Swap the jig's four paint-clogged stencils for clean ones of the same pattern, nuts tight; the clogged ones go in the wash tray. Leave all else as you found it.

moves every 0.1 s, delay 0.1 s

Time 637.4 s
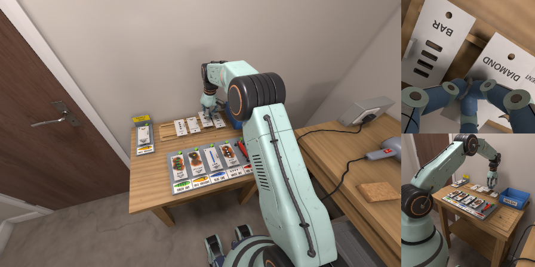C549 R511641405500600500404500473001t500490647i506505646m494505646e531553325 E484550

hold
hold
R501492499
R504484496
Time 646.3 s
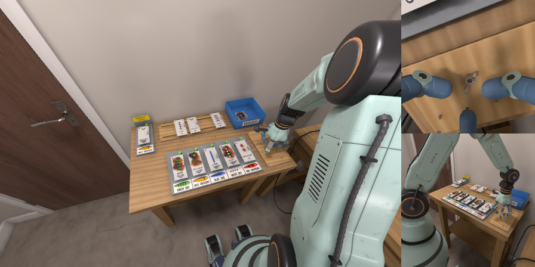C549 R582647356500600500556500583031t500475633i520512633m480512633e560523299 E484550

hold
Ri501501501m499501501
hold
Rm499500500
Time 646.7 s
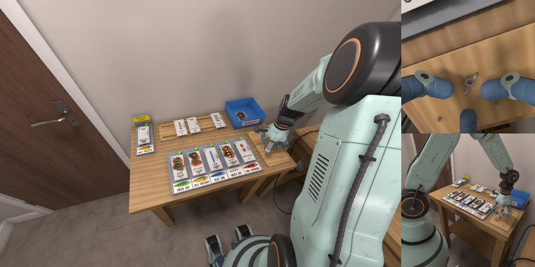C549 R582648356500600500556500583029t500477633i519511633m481511633e560523300 E484550

R500502500500499500500
R500508502500495500500
R500513502500493500500
R500515502500495500500
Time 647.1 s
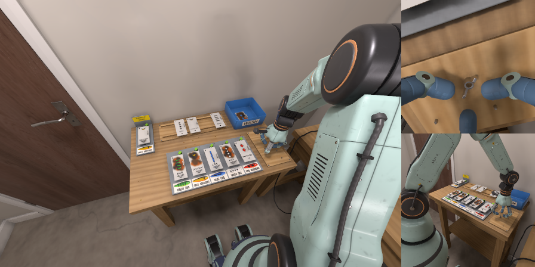C549 R582650357500600500552500585029t500477633i519512633m480511633e560524301 E484550

R500515501500497500500
R500512500
R500508499
R500503500
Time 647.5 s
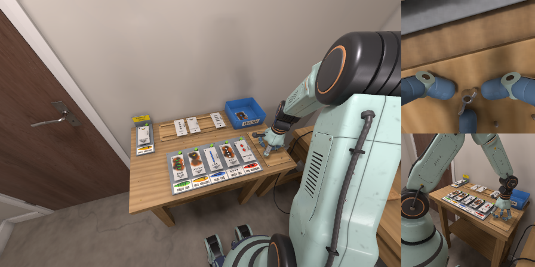C549 R582656357500600500549500587029t500477633i519512633m480511633e561527304 E484550

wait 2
Rt500505500i496497500m504498500
hold
Rm504498500
Rt500503500i496498500m504498500
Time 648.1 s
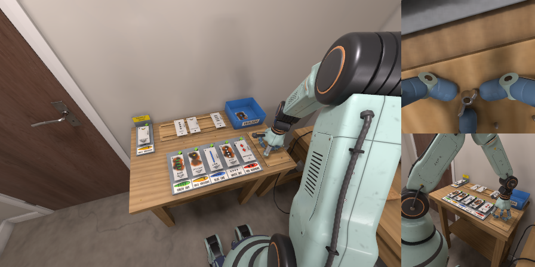C549 R582656357500600500549500587023t500481632i517510632m482510632e562527305 E484550

Rt500503500i496498500m504498500
Rm504498500
Rt500503500i496498500m504498500
Rt500504501i496498501m504498501
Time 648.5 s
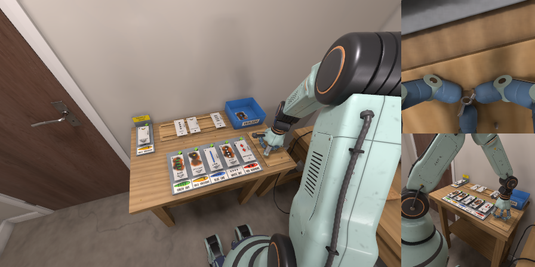C549 R582656357500600500549500587015t500484632i513508632m487508632e562527305 E484550

Rm504498501
Rt500498500i501500500m504497500
R500502500m504497500
Rm505496499
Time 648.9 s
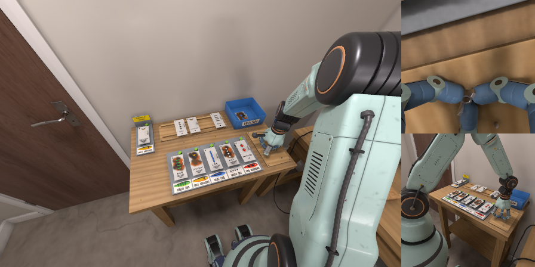C549 R582655357500600500549500587009t500486633i511507633m490507633e562527305 E484550

Rt500501500i500499500m500499500
Rt500503499i497498499m501499499
R500500500t500504499i496497498
R500496500m501499499
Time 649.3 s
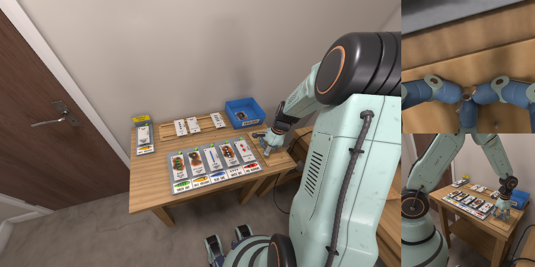C549 R582656357500600500549500587008t500485632i511506632m493505632e562527305 E484550

R500491500
R500486500
R500485500
R500488500
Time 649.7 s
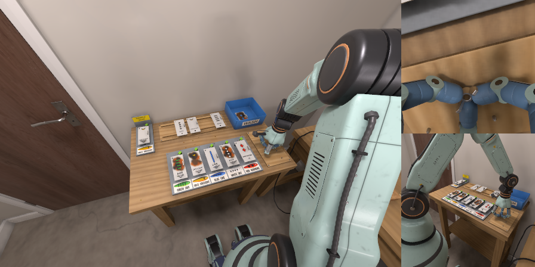C549 R582652357500600500549500587008t500485632i511507632m493505632e561526303 E484550

R500492500
hold
hold
hold
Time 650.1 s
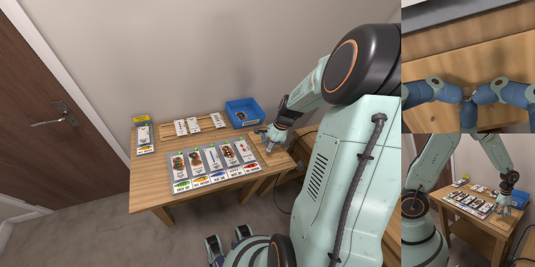C549 R582649357500600500549500587008t500485632i511507632m493505632e560524301 E484550

R500493500
R498486499500498500500
R490482494500491501500
R479483487500482501500
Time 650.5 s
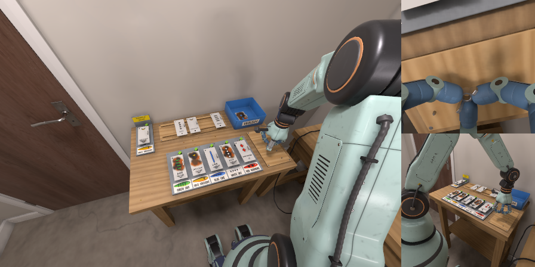C549 R582645357500600500546500589008t500485632i511507632m493505632e560523299 E484550

R467489481500474501500
R460495476499469501500i497496497
R460499476499468502500
R465502478499468502500
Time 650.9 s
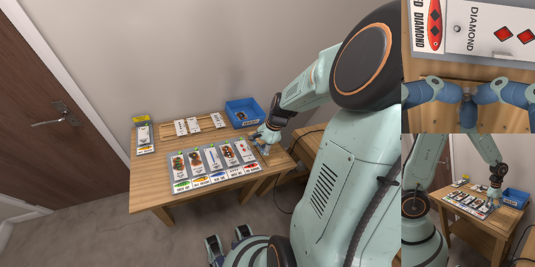C549 R567641348499600499508501600008t500485632i511507632m493505632e554517290 E484550

R473507483499470502500
R481511489499476502500
R490512494499486502500
R497510498500495501500
